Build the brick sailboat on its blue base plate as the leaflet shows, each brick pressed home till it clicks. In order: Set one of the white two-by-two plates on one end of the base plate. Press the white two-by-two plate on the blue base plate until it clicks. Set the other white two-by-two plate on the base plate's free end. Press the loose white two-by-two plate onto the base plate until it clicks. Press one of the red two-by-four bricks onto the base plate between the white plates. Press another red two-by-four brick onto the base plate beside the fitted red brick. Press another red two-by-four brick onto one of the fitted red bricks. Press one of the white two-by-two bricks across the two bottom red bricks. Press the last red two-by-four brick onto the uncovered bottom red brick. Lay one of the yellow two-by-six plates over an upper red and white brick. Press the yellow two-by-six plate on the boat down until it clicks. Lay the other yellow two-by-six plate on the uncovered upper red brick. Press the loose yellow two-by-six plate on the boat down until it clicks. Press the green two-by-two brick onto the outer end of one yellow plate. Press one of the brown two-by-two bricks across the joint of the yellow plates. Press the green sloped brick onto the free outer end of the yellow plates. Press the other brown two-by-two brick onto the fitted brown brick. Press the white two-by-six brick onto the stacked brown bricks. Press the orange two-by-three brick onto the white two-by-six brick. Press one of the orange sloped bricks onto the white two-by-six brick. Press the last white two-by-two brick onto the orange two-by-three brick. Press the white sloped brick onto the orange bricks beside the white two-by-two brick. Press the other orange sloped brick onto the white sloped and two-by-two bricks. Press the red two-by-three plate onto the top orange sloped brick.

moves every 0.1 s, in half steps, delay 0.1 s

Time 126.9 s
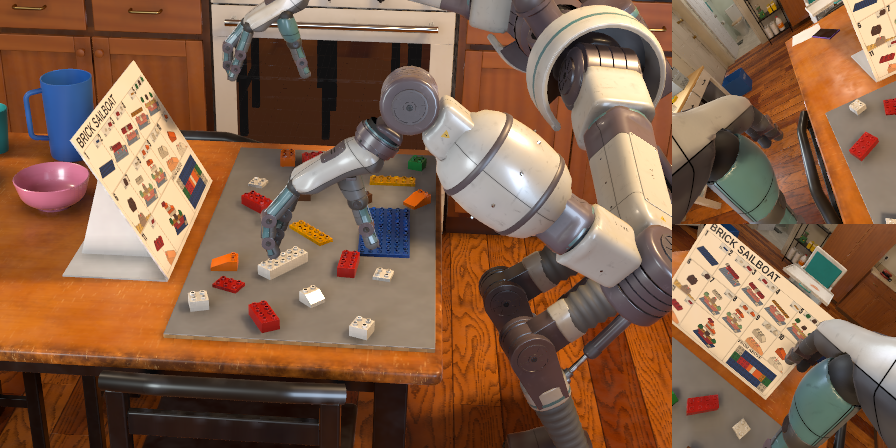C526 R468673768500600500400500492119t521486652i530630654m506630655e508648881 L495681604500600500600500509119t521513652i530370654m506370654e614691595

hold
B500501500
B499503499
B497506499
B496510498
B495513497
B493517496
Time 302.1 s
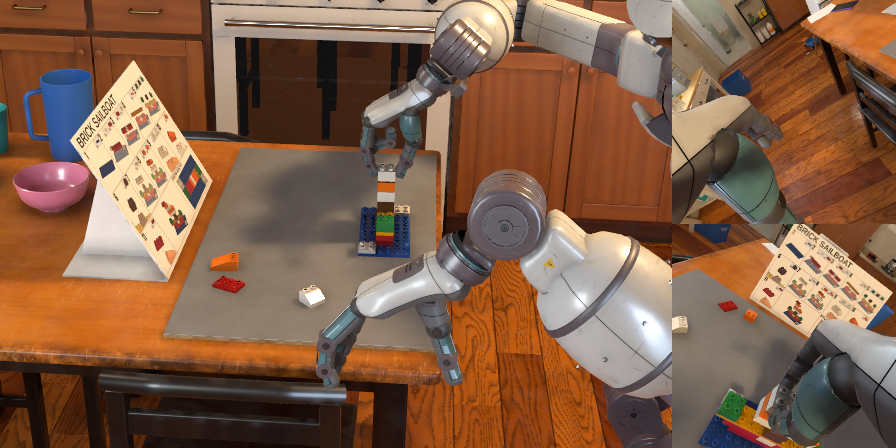C526 R525699708498600500400498508012t522536653i523581655m509556578e594656814 L517681521499600500600501493119t521513652i530370654m506370654e633691495

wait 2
R499508501t502513497i502487497
R499504501t500499500i500499500
R500504500i500501500
R500502500
Rt500500499i500501500
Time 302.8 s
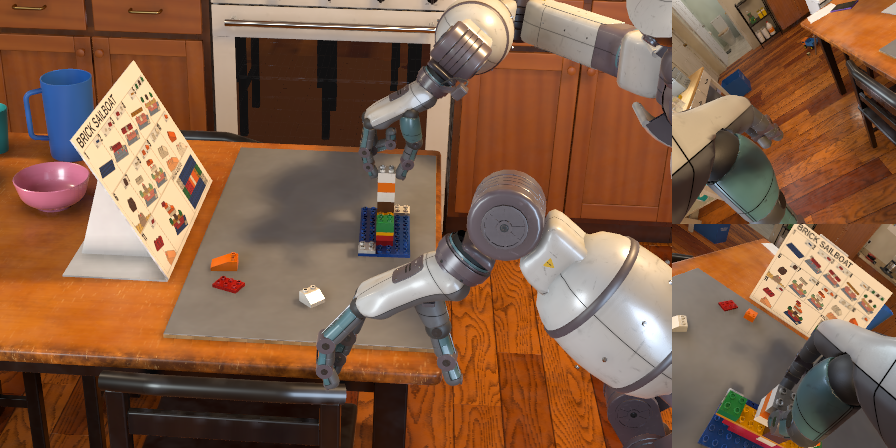C526 R525699708498600500400498508015t522534653i523583655m509556578e594656813 L516681521500600500600500493119t521513652i530370654m506370654e633691495

R500496500t500499500
R500486500t500495500i499504500m500500501
R497472497t500493500i499506499m500499506
R486462482500492500500t500495500m500499507e484478488
R471464460501482499500i500502500m500500507e468476479
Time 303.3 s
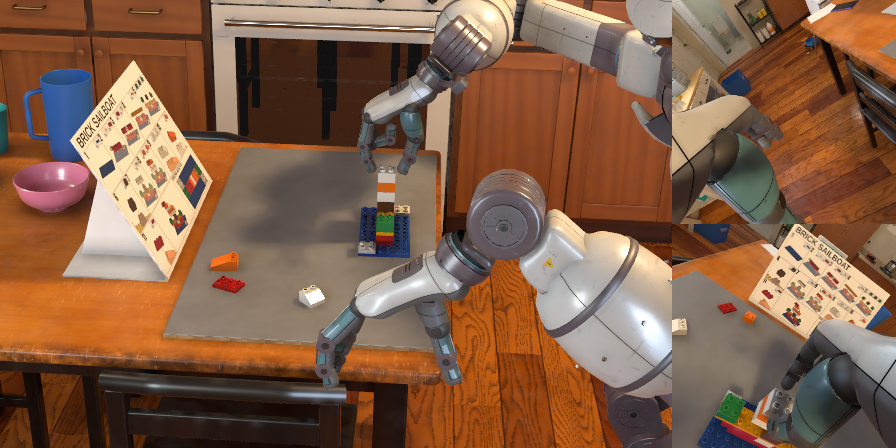C526 R524696707498600500400498508022t521528653i522588654m509555581e593655813 L516681522500600500600500493119t521513652i530370654m506370654e633691495

R456488439501474499500m500500507e450490463
R442516424500468500500m500500507e442512456
R437534417500464500500m500500503e442520456
R437536417497464500500m500500503e445522453
R437534417497464500500e445522448
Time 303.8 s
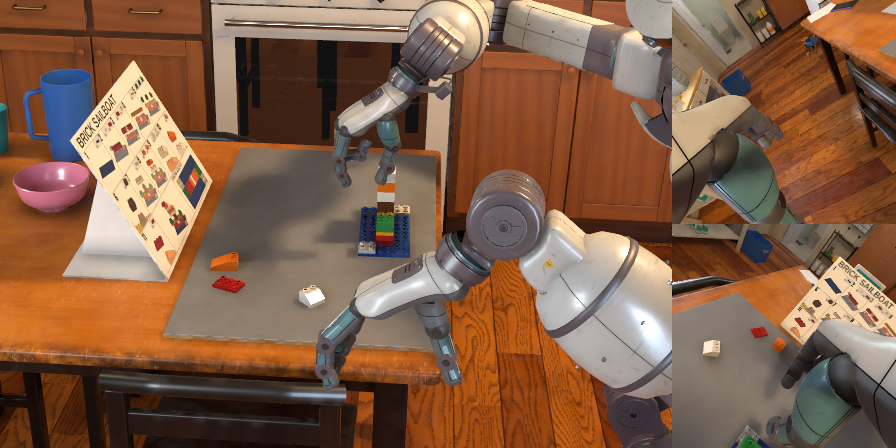C526 R512697690499600501402500482024t521527653i522589655m509555590e581654804 L516681521500600499600500493119t521513652i530370654m506370654e633691495

R439536418499464501500e448524448
R439538415499464501500m500500501e446526441
R437538417497464500500e449526440
R439542418497464500500e453528442
R444550425499466501500e456532439
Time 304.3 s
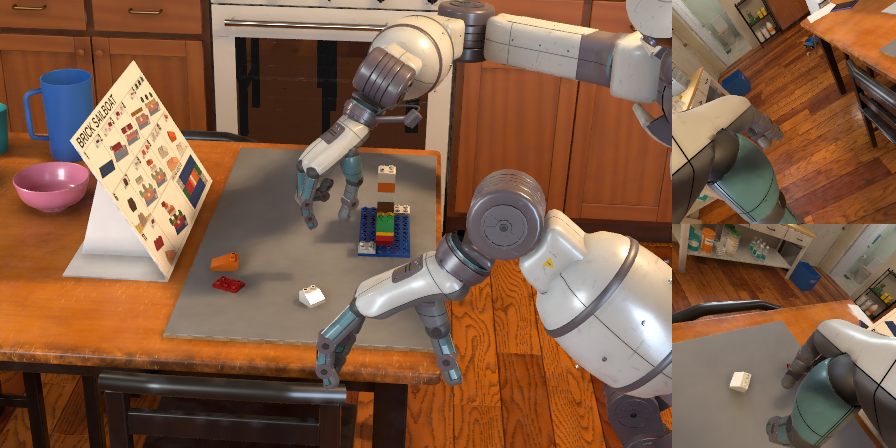C526 R496705669500600500412501452024t521527653i522589655m509555592e566659788 L516681521500600499600500493119t521513652i530370654m506370654e633691495

R456566439499474501500e466540448
R468576458499482501500e480540466
R482566478499490501500
R494546492
R500524497
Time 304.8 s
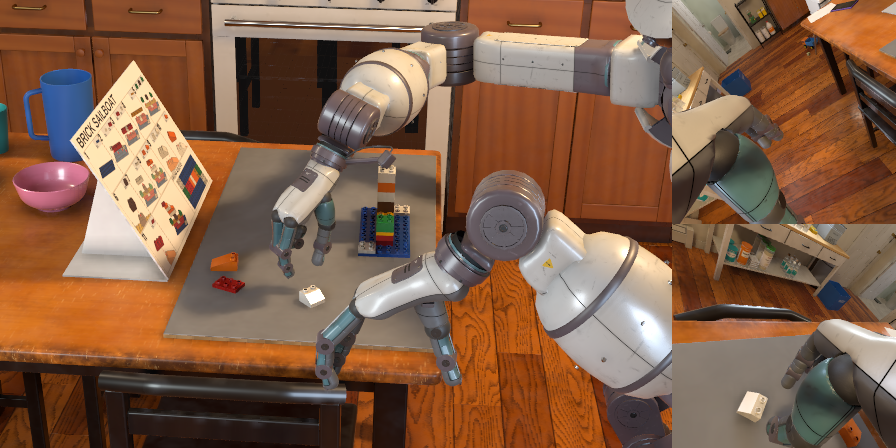C526 R487721657501600500422501437024t521527653i522589655m509555592e558667776 L516681521500600500600500493119t521513652i530370654m506370654e633691495

R500508500499500501500
hold
hold
R504504496
R509506490
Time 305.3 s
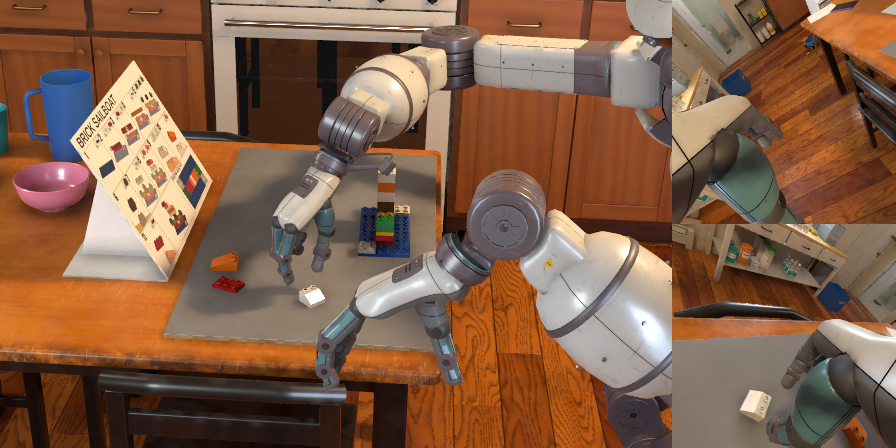C526 R487723656500600500422500437024t521527653i522589655m509555592e559669776 L516681521500600500600500493119t521513652i530370654m506370654e633691495

R519514479
R521522476
R516532482
R505534494
R501528501
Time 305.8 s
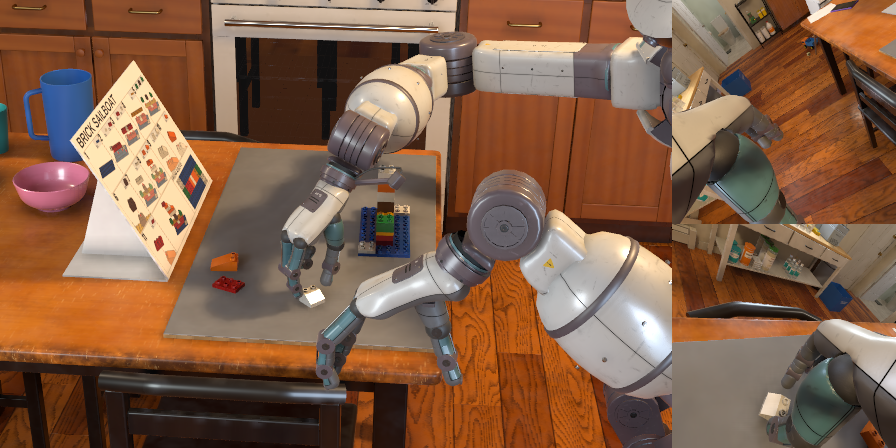C526 R491728652500600500422500437024t521527653i522589655m509555592e558672774 L516681521500600500600500493119t521513652i530370654m506370654e633691495

R500518503
R500508500
hold
hold
hold
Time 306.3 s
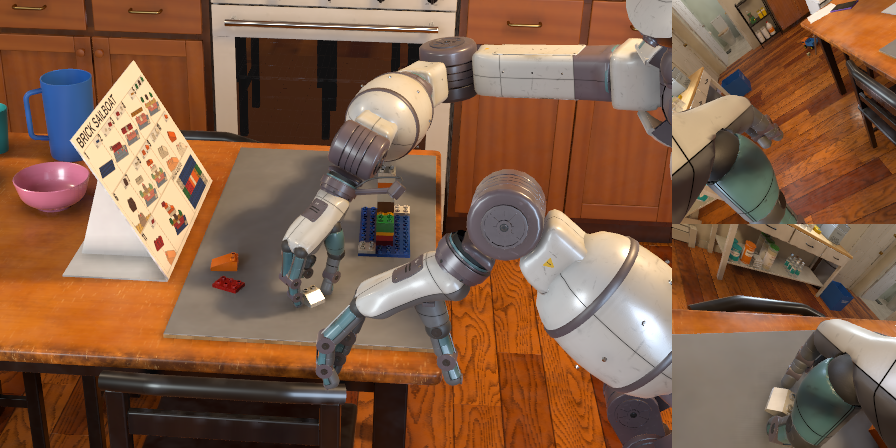C526 R491731652500600500422500437024t521527653i522589655m509555592e558675774 L516681521500600500600500493119t521513652i530370654m506370654e633691495

Rt500501500i500498500
Rt500504500i500495500
hold
Rt500504500i501495500
Rt500503500i501495500
Rt500503500i501495500
Rt500503500i500495500
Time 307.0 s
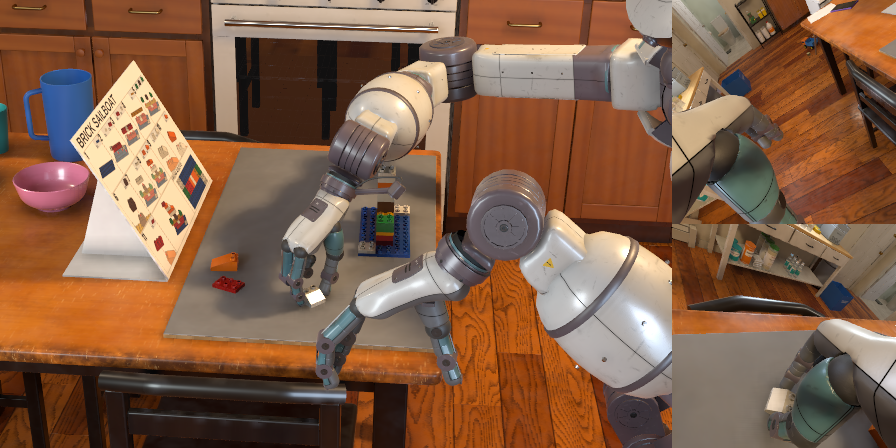C526 R491731652500600500422500437016t522532653i523582655m509555592e558675774 L516681521500600500600500493119t521513652i530370654m506370654e633691495

Ri500496499
Rt500510498i501489497m500500497
Rt501517495i503483494m500499496
R500498500t502519495i503482494
R500486500t502520495i503481495m500500496e497486500
R500470503500498500500i503481495m500500496e499476504
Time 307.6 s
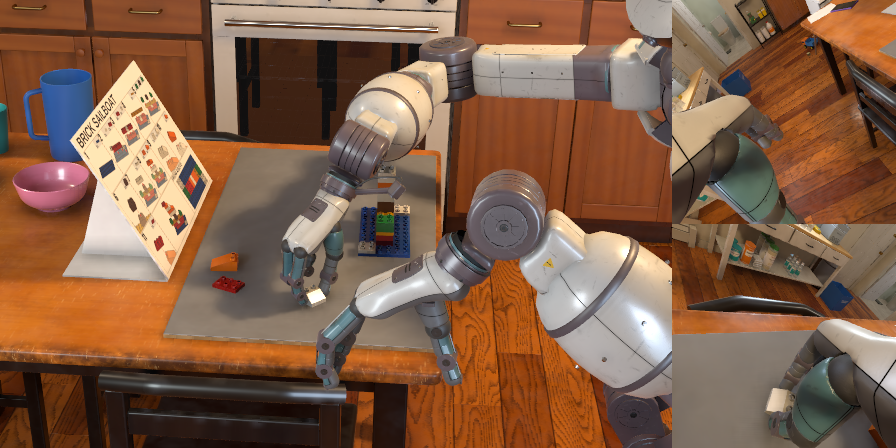C526 R491731652500600500422500437013t521533653i524579654m509554589e558675774 L516681521500600500600500493119t521513652i530370654m506370654e633691495

R508448515500482500500m500500496e508468521
R519434533500464500500i503481494m500500496e519464536
R527436554500448500500
R533446565500434500500m500500496
R535454569499428499500
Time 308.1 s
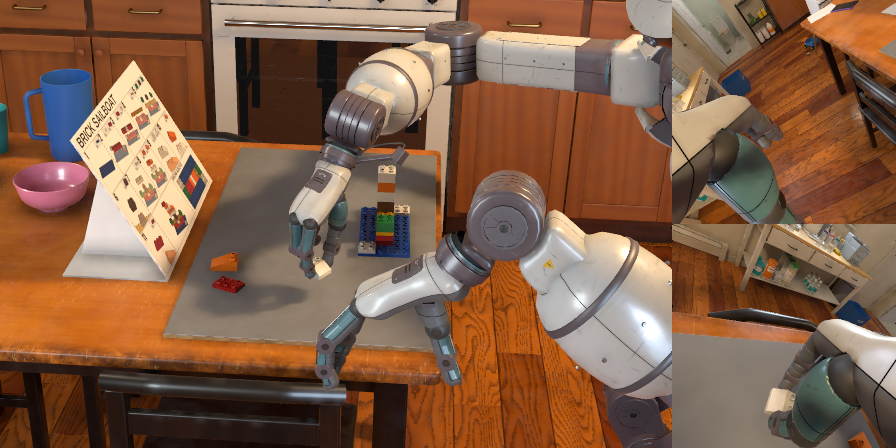C526 R494719658499600500438500421013t521534653i524579655m509554583e562667781 L516681521499600500600501493119t521513652i530370654m506370654e633691495

R535454569499426499500m500501497
R536456567500426497500
R538454569500426497500e511500512
R538456569500426497500e505494507
R536454570501424499500e500488503
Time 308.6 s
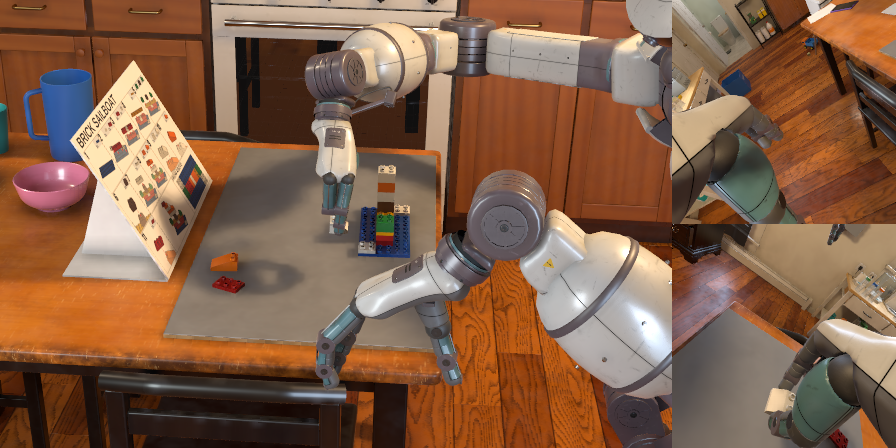C526 R503707676499600499498499400013t521534653i524579655m509555580e569667790 L516681521499600500600501493119t521513652i530370654m506370654e633691495

R536456570503424497500
R536454567503426497500
R536454567503426497500
R538454569503426497500e489480488
R538454569503424497500e489474488
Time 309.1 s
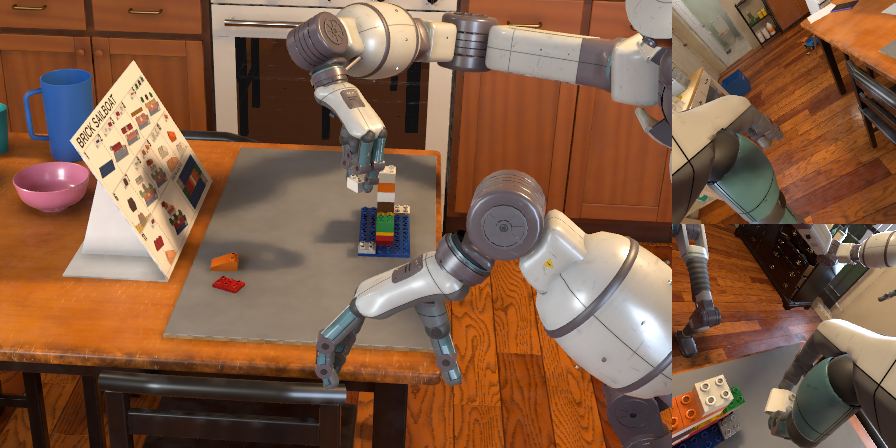C526 R513695693499600498559499419013t521534653i524579655m509555580e568665791 L516681521500600500600500493119t521513652i530370654m506370654e633691495

R538456569503424497500t503520495m500500499e493458493
R536460567503426497500e500432503
R535466566504428498500e511414512
R531492558504438498500e516420515
R524524545503452497500e518440513
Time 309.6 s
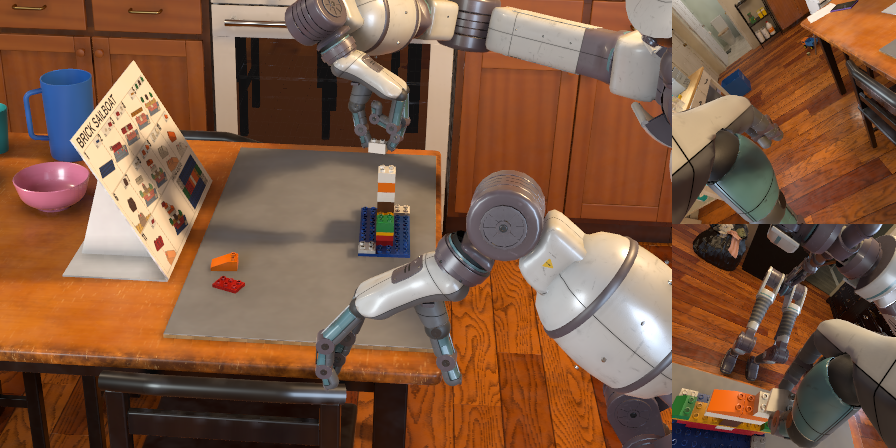C526 R522684711501600497596499472013t521534653i524579655m509555579e569652792 L516681522500600500600500493119t521513652i530370654m506370654e633691495

R511542526503474497500e510454504
R503540511503490500500e506464500
R501530501e504478501
R500516500e503482500
hold
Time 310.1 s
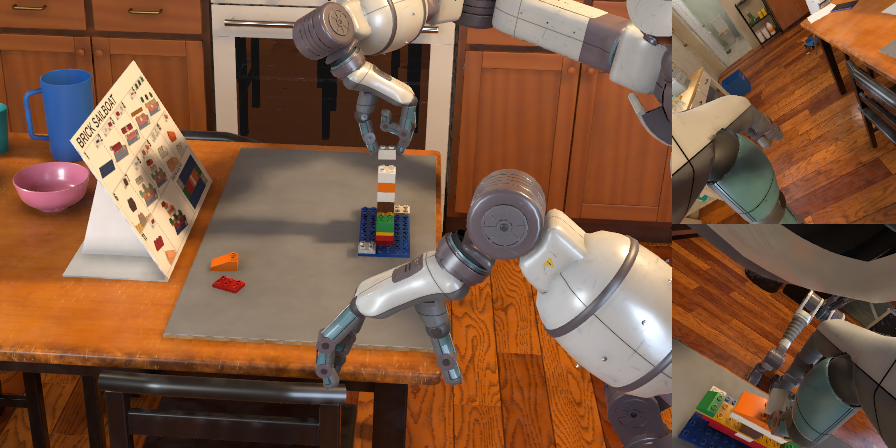C526 R525692717502600499600498494013t521534653i524579655m509555579e572641793 L516681522500600500600500493119t521513652i530370654m506370654e633691495

R500496500500500500500
hold
hold
R501504499501504501500
R504508496503508503500
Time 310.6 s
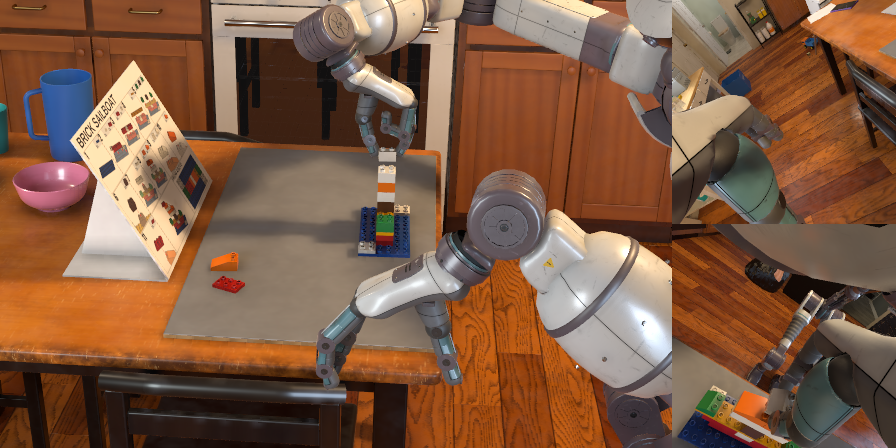C526 R525692717502600499600498493013t521534653i524579655m509555579e572640793 L516681522500600500600500493119t521513652i530370654m506370654e633691495

R503516497
R501522499
R500522500
R500516497t504520495
R500510497
